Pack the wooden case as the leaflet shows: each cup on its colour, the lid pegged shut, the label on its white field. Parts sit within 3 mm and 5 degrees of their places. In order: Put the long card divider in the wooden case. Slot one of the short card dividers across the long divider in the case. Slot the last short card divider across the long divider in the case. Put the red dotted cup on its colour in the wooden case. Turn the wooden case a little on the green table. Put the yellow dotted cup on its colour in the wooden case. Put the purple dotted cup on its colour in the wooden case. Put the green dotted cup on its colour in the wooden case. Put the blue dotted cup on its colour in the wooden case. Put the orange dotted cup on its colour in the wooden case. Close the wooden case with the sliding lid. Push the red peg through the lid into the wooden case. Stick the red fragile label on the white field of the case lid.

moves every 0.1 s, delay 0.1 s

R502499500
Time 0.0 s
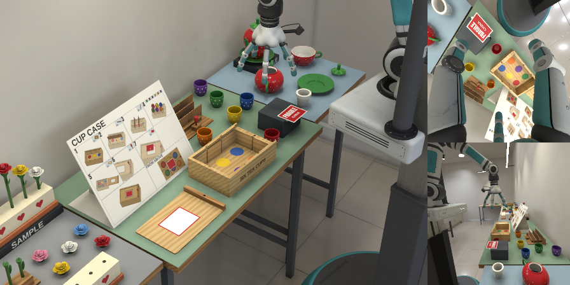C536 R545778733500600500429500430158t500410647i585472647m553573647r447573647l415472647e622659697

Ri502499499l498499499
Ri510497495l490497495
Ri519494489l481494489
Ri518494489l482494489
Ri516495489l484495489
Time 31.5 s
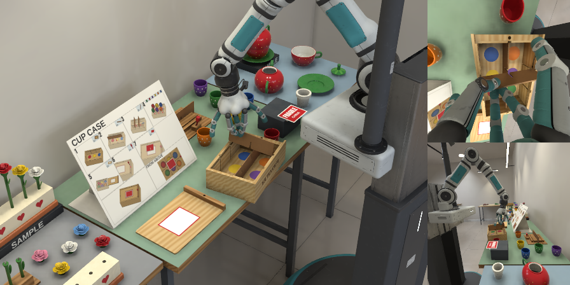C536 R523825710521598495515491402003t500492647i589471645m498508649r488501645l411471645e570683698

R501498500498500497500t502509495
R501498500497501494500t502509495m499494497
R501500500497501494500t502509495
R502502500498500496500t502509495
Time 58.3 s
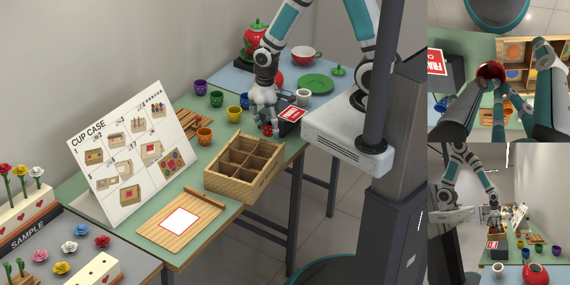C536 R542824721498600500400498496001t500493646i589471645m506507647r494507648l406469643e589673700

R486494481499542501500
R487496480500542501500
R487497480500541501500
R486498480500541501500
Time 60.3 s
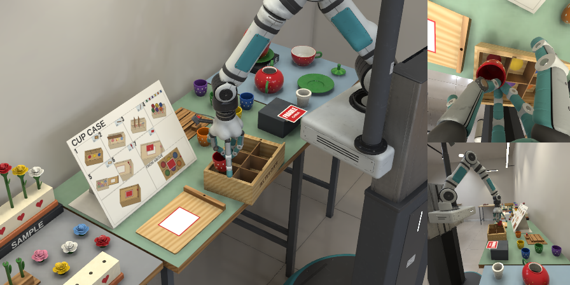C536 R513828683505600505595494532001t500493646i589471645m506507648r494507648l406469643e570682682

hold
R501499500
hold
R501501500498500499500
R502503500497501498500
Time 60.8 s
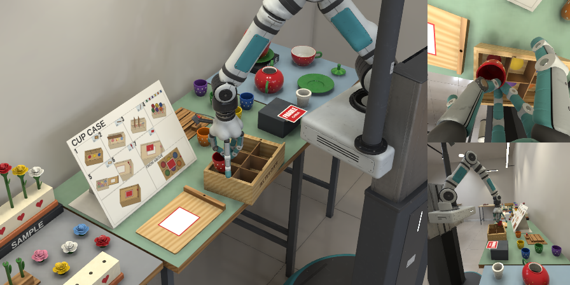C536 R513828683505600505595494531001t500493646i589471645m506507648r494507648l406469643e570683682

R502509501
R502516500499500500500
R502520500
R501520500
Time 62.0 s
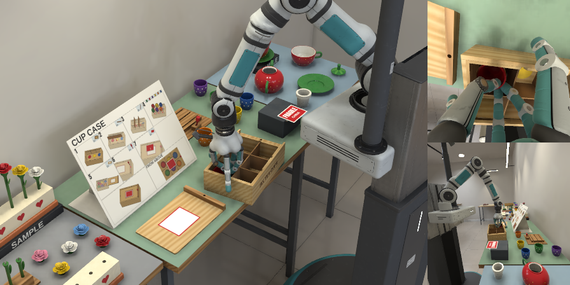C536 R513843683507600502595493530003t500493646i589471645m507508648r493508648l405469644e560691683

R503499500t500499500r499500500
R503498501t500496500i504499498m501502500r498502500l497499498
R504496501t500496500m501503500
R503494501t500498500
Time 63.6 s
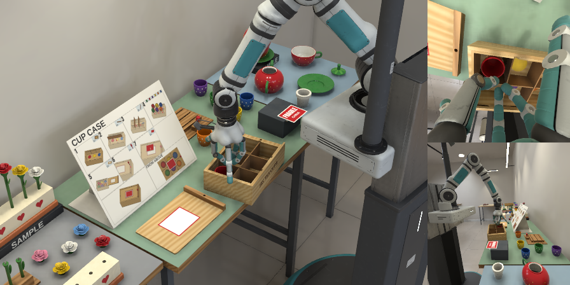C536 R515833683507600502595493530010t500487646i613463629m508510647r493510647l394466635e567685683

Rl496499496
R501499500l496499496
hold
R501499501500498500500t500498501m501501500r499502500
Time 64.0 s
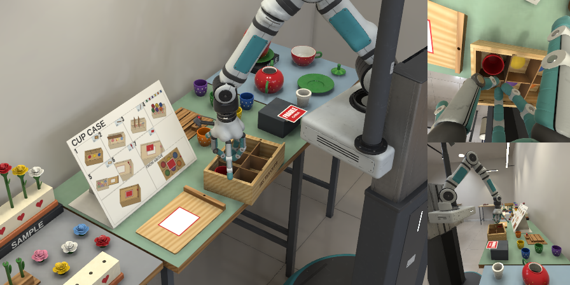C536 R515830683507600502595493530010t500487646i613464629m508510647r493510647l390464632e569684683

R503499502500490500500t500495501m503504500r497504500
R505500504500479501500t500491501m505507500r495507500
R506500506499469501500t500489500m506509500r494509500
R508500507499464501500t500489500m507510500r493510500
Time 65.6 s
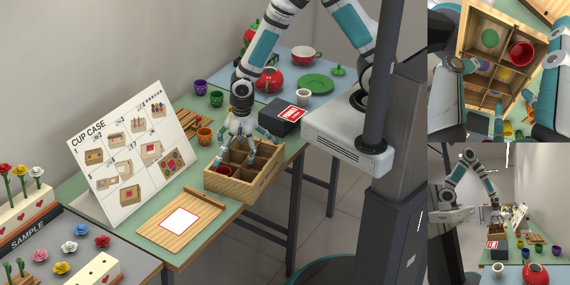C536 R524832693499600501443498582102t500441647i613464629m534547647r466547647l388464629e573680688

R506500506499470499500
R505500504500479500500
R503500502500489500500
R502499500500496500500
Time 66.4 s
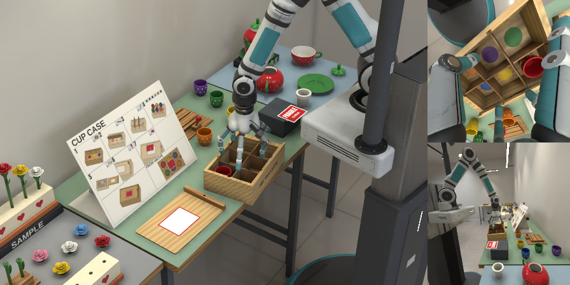C536 R526833696500600500411500546115t500434647i613464629m539553647r462553647l388464629e574680690

R501514500
R501515501
R501512501t500499500m501501500r499501500
R501508500t500495500m503504500r497504500
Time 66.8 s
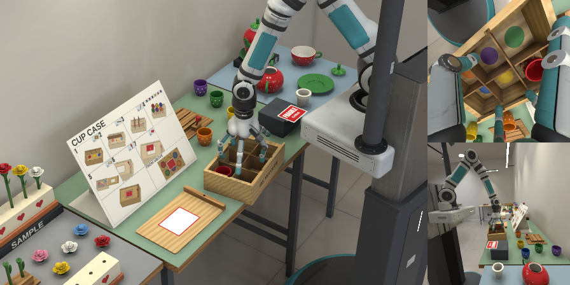C536 R526837696500600500411500546115t500434647i613464629m539553647r462553647l388464629e570683690

R502504500t500499500m500501500r499501500
R502501500t500496500m502503500r498503500
Rt500495500m503504500r496504500
Rt500491500m505507500r494507500
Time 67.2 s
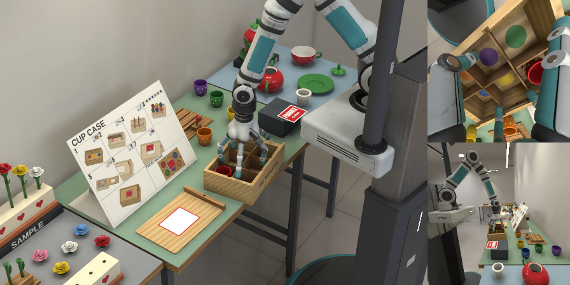C536 R526840696500600500411500546121t500432647i613464629m540555647r460555647l388464629e568684691

Rt500492500m505506500r495506500
Rm504505499r497506499
Rt500496499m503505499r497505499
Rt500495499m503506499r497506499
Rm503506499r497507499
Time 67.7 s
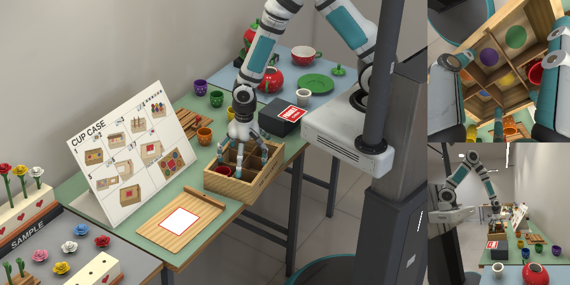C536 R526840696500600500411500546132t500426647i613464629m544560647r456560647l388464629e568684691

Rt500493498m504507498r497507498
Rt500492498r497507498
Rt500491498m504507498r497508498
Rt500490498m504508498r496508498
Rt500489498r496509498
Rt500488497m505509498r496509497
Rt500487497r496510497
Rt500486497m505510498
Rt500484497m505510497r496511497
Rt500483496m505511496r495511496
Rt500482496
Rm505512496r495512496
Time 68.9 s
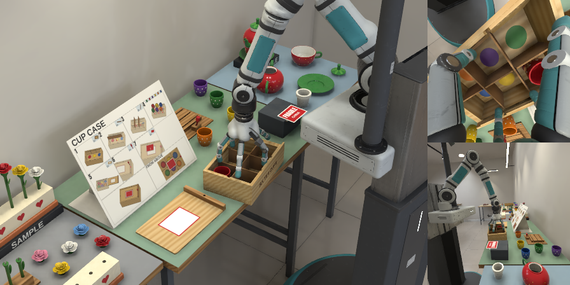C536 R526840696500600500411500546133t500426647i613464629m545560647r455560647l388464629e568684691

Rt500482495m506513496r495513496
R501499500500502501500t500481495r494514496
R501497501500503501500m506514496
R502497502501505500500m506515496r494515496
R502498502500506500500t500480494m505516495r494515495
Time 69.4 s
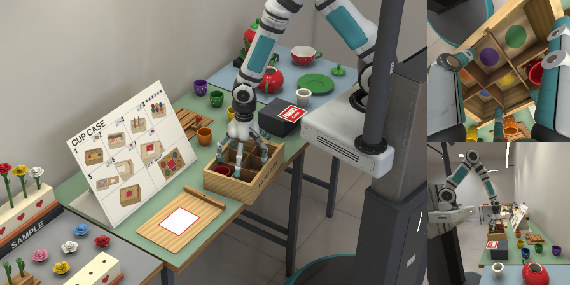C536 R526840696500600500412500548134t500426647i613464629m546560647r455561647l388464629e568684691

R503498503500509500500r494515496
R503498504500511500500t500479494m503517495
R503498505500513500500t500478494r493514496
R503498505500514500500m503517495r493514495
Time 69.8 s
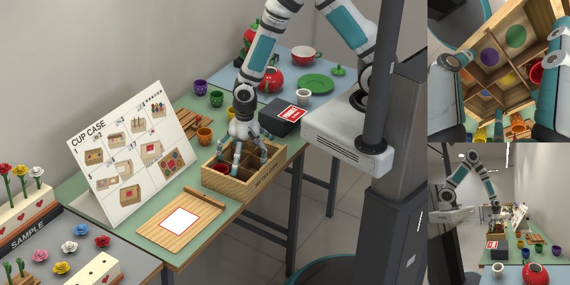C536 R526840697500600500419500559135t500427647i613464629m547560647r455562647l388464629e568684691

R504498505500515500500t500477493m503518495
R504498506500516500500
R504498506500516500500t500476493m503519495r494515495
R504498506500516500500m503519494
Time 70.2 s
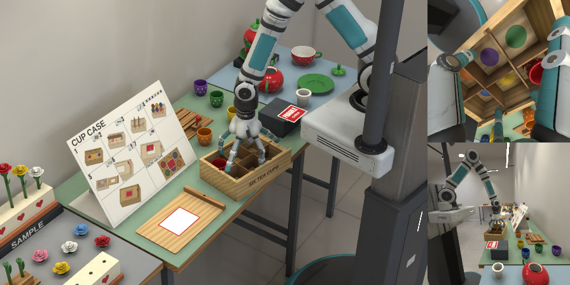C536 R527840700500600500434500575135t500427647i613464629m546561647r454562647l388464629e569684693

R504498505500515500500t500475492m503519494
R503498505500515500500
R503498504500513500500m503520494
R503498504500512500500t500474492r495516495
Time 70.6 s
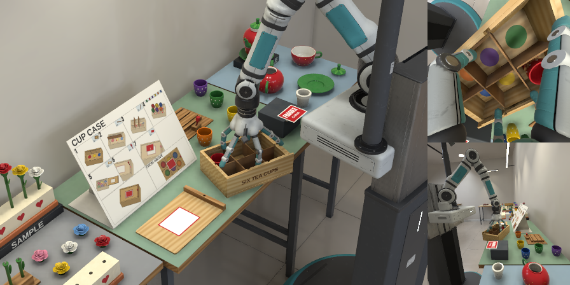C536 R528840702500600500452500587135t500428647i613464629m546561647r453562647l388464629e569684694

R503498503500510500500m504521494
R503498503500508500500
R502499502500506500500m504521493
R502500501
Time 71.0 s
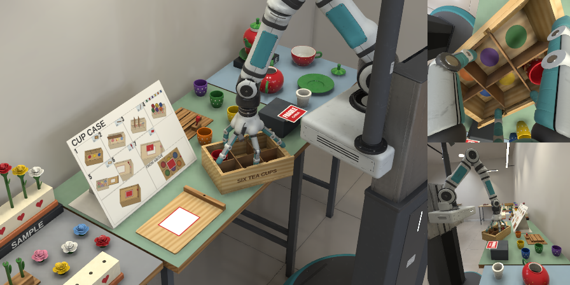C536 R529840703500600500463500593135t500428647i613464629m546561647r454562647l388464629e570684695

R501500501500502500500t500473492m503522493
hold
hold
Rm504523493r496517495
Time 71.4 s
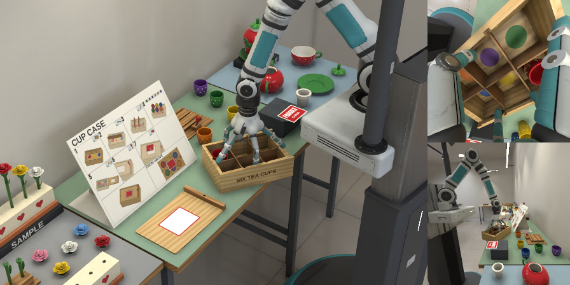C536 R529840703500600500465500593135t500428647i613464629m545561647r453562647l388464629e569684695

Rm504523492r497517494
hold
R502500500t500472491
R502500499500500500500m505524492
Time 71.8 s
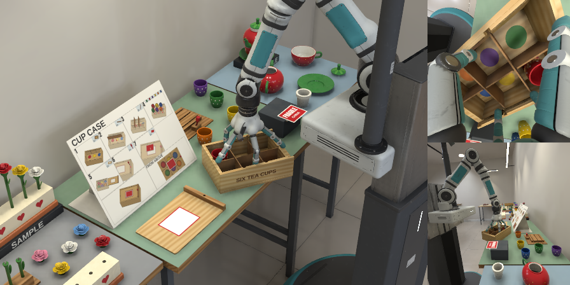C536 R529840703500600500465500594135t500428647i613464629m545562647r453562646l388464629e569684695

R503500498500499500500
R503500498t500470492r498517495
R504500498501498500500t500469492
Rt500468492r499516496
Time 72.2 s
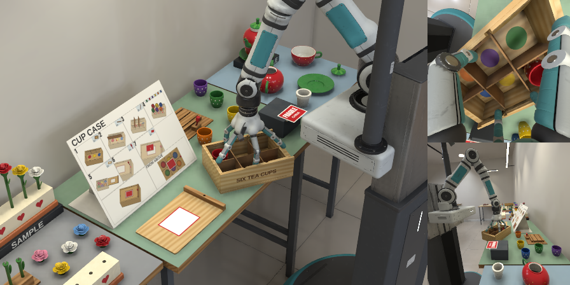C536 R529840703500600500464500593135t500430646i613464629m545563647r452563646l388464629e570684695

Rt500468491
Rm506522492
Rt500467490r500516496
hold
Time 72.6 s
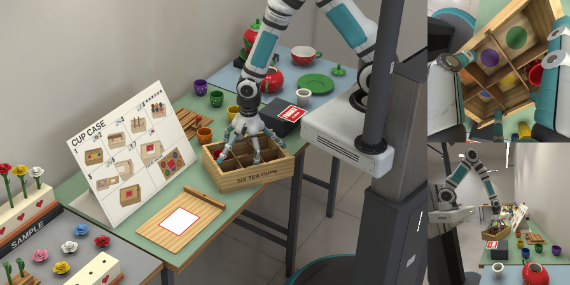C536 R529840703500600500464500593136t500429647i613464629m545563647r453563646l388464629e570684695

Rm506523492
Rt500466489m506523492r500516496
hold
Rt500476494m504515495r501511497
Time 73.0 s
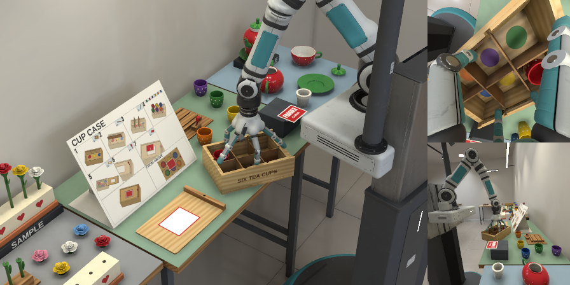C536 R530840703500600500463500593135t500429647i613464629m545562647r453563647l388464629e570683695

Rt500491499m498502499r503500499
Rt500495500m497498500r503498500
Rt500499500m496497500r504497500
Rt500502500r503496500
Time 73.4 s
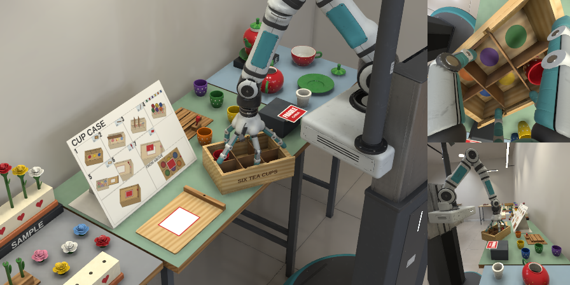C536 R530840703500600500463500593133t500427647i613464629m544560647r455561646l388464629e570683695

Rt500508501i499500501m495493501r506492501l501500501
Rt500521500i496501503m489484501r512483501l505501504
Rt500527498i493502506m485479499r515480500l506502505
Rt500492499i501500499m502502499r499501499l499500499
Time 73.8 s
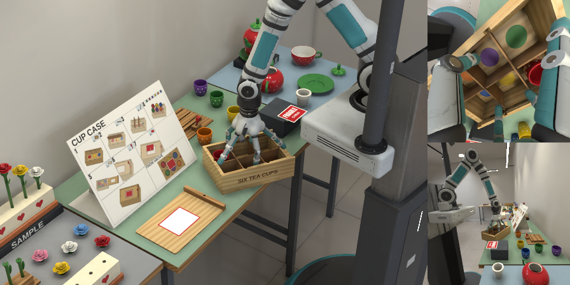C536 R530840702500600500463500593105t500441648i610464632m536550648r464549647l390464631e570684695

Rt500485499m505506499r496506499l496499497
R501498500t500487500m505506500r496506500
R501495500t500503500m498498500r501498500
R501491500t500507500
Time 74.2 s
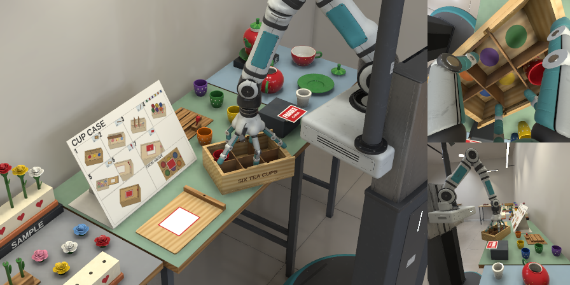C536 R530840703500600500463500593111t500434647i612464630m537550647r464550647l387463629e570683695

R501485500t500506500m498497500
R502480500t500504500
R502484500t500505499i499500500m497496499r504495499l501500501
R501492500t500499500i501500499m500500499r501500500l500500499
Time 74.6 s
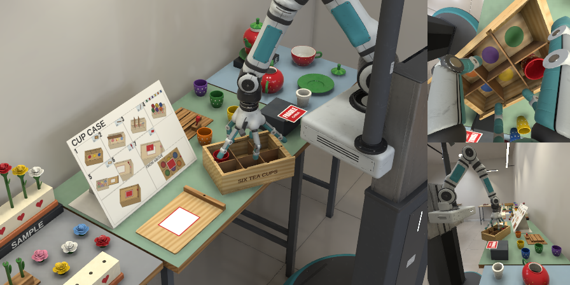C536 R530833702500600500463499593101t500441647i612464630m534547647r466547647l387463629e574680694

Rt500501500r500501500
Rm501502500
R501499500500500499500m499499500r501499500l498499498
R501496499503505495500t500504500m497496501r503495500
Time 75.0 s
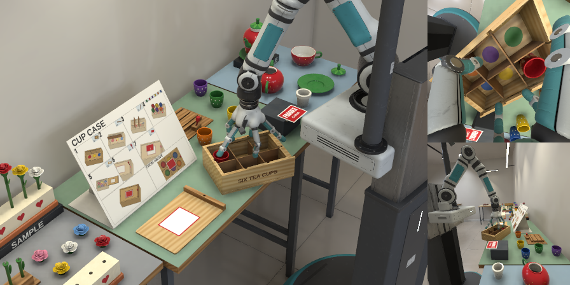C536 R530832702500600500463500593099t500442647i613464629m534547646r466546647l391464632e576679693

R500492499507511489500t500507500m495493500r505493500
R500487500511518482500t500510500m493491500r506491500
R499484501514523476500t500511500m493490500r507491500
R500482503513525471500t500511500m493490500r507490500
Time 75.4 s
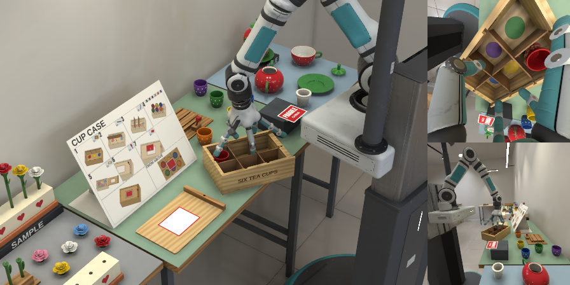C536 R530828703520597510481494598082t500450647i613464629m529540646r472539647l389464631e573681691

R501483506511526469500t500511500m493490500r507490500
R502486507507523473500t500511500m493491500r507490500
R503491507504517479500t500511500m493491500r507490500
R504495505501510487500t500511500m493490500r507490500
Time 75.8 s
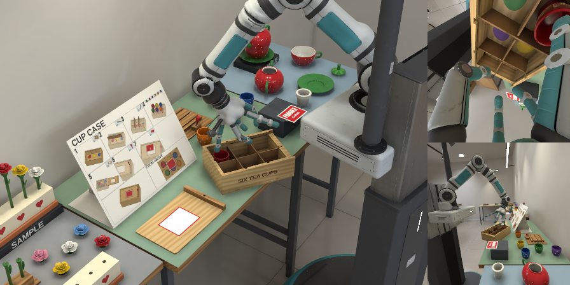C536 R531822705560579509510481598054t500464647i613464629m521528647r480528647l389464631e559692691

Rt500512500m493490500r507490500
R503499500500501499500t500512500m493490500r508490500
Rt500512500m493491500r504495500
R501500500t500505500m496495500r504495499
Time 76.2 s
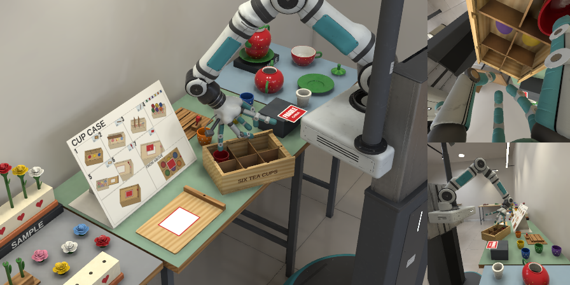C536 R532821706567574505515480597027t500478647i613464629m513517647r488517648l389464631e555697693

Rt500505499m497496499r503496499
Rt500504498i499500501m498497498r504495498l499500499
R501504500t500507496i495501504m496494496r505493496l501501501
R501512499501501501500t500501500i499500500m500499500r500499500l498500498
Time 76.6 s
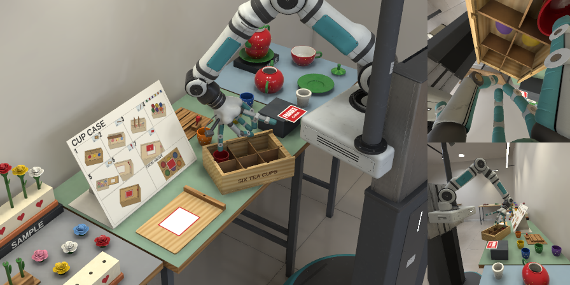C536 R532821706567574505515480597013t500485646i613464629m509512646r492512646l389464631e555697693

R501519498t500502499i499500501m499498499r501498499l498499498
R501522497t500504498i497501503m497497498r502497498l501500500
R501520496t500498501i502499499m501502501r499502501l496499496
R501516495l496499496
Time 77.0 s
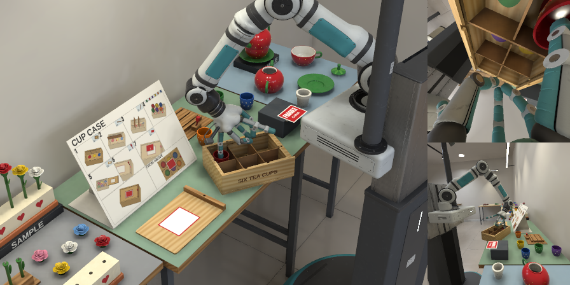C536 R531830705567574505516479596006t500489644i610464632m507509644r493508644l392465633e552701693

R501510495t500496503l496499497
R501504495l496499496
R501500495l496499496
R501499494l498499498
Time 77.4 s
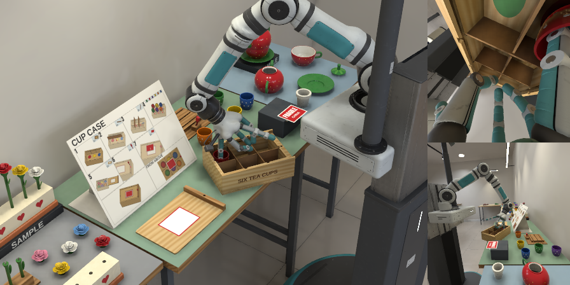C536 R531833703567574505516479597013t500485647i613463629m509512646r492511646l389464631e549704693

hold
R501499498i501500499
R501499502i500500499
R502498506
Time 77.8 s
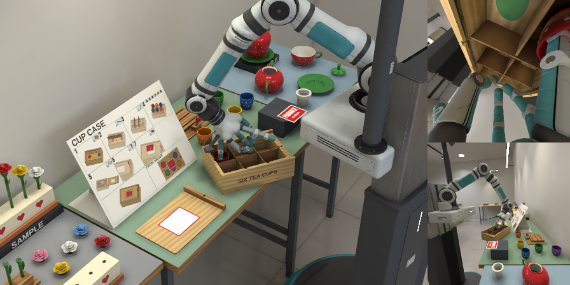C536 R531833701567574505516479596014t500485647i612464630m509512646r491512646l387463629e549704692

R502493507i502499498
R502484505
R502474503
R502465503i501500499
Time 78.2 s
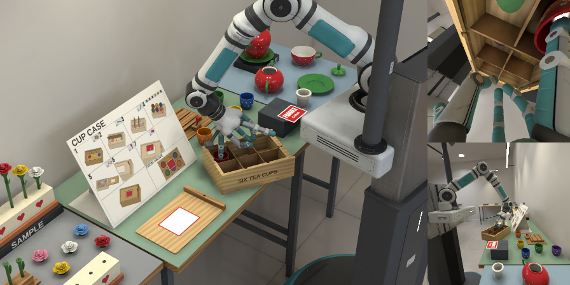C536 R531829704566574505516479597014t500485647i613463629m509512646r491512646l387463629e551702693

R502470503
R501485502
R501496500
hold
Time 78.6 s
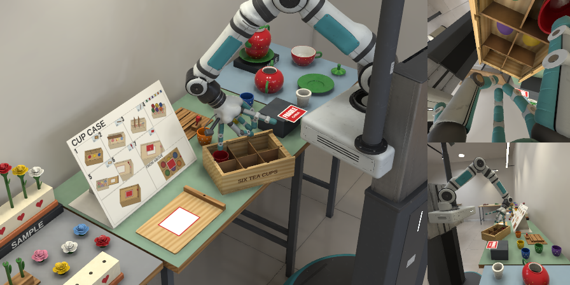C536 R531820704566575505516479597014t500485647i613464629m509512646r491512646l387463629e556696693

hold
R500497509499497503500
R498494523499493507500
R496496538498489511500
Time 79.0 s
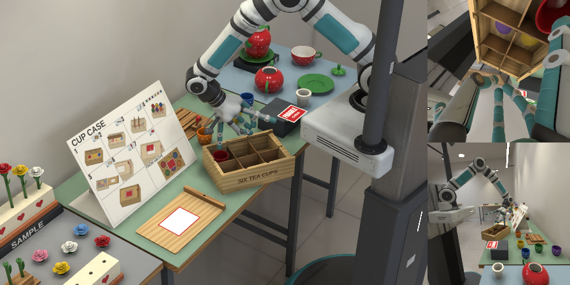C536 R531819707564576507513480597014t500485647i613464629m509512646r491512646l387463629e557695693

R494504550498485514500
R492510557497483516500
R492514558495483516500
R492515557494483516500
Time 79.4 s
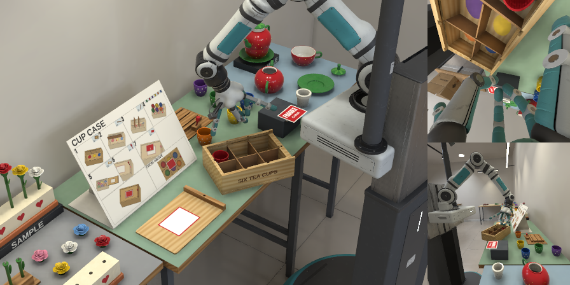C536 R527822729545588515496486599014t500485647i613464629m509512646r491512646l387463629e563690700

R492517557494483516500
R492517558493483515500
R493518558492483514500
R492518558491483514500
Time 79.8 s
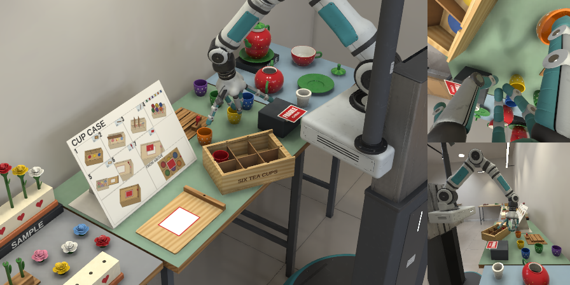C536 R522830753522597512474493596014t500485647i613464629m509512646r491512646l387463629e567691712

R492518558491483514500
R494515550492486512500
R496511537494489508500
R498506521496493505500
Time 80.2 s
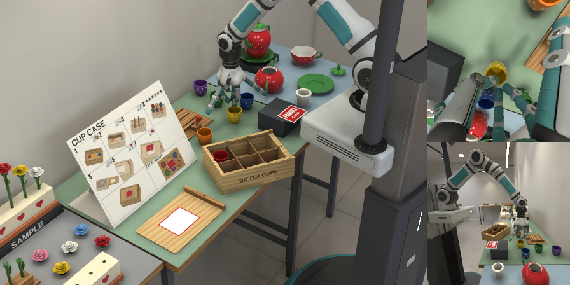C536 R518837775503600502454499589014t500485647i613464629m509512646r491512646l387463629e569698728

R499502508
hold
R501499499
hold
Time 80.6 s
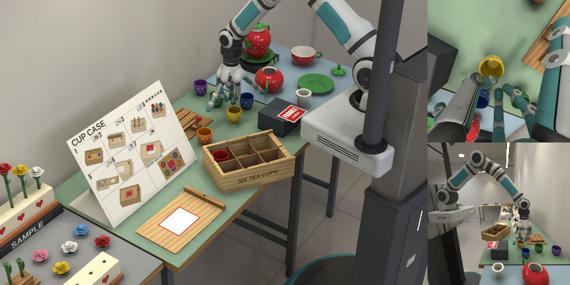C536 R517838779500600500450500587014t500485647i613464629m509512646r491512646l387463629e569701732

hold
R501506500
R501513500
R502515500
R501512500
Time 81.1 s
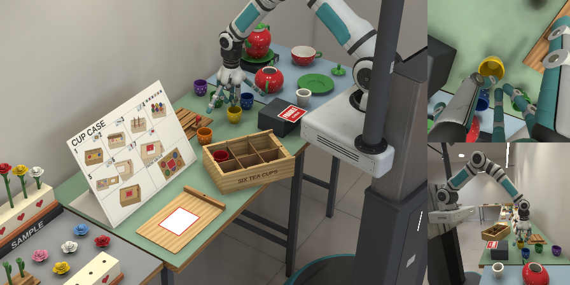C536 R517841779500600500450500587014t500485647i613464629m509512646r491512646l387463629e568703733

R501507500
R501504500t500502500m499499500r501499500
R502502500t500505500m497497500r503497500
R502501500t500505500
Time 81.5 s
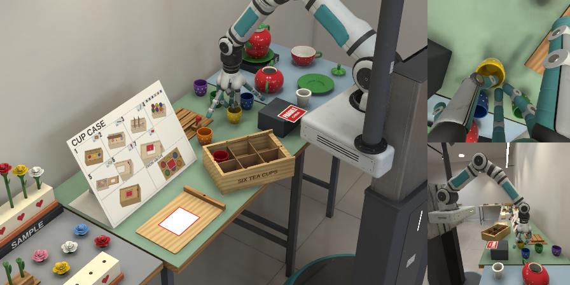C536 R517845779500600500450500587013t500486647i613464629m509512646r492512646l387463629e567706734

Rt500505500m497496500r503496500
Rt500505500m497496500r503496500
Rt500505500m497496500r503496500
Rt500500499m495495501r501499499
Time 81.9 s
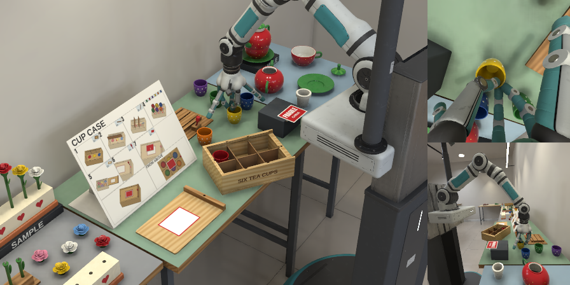C536 R517846779500600500450500587005t500491647i613464629m507509647r493508647l387463629e567706734

R501497499500499500500t500503498m495494501r502497498
R501487497500492500500t500507496i498500502m496495495r505495496l501500501
R502474492501483500500t500512494i495502505m494493491r507492494l504501504
R503466481501473501500t500514492i494502505m493492490r508491493l506502505
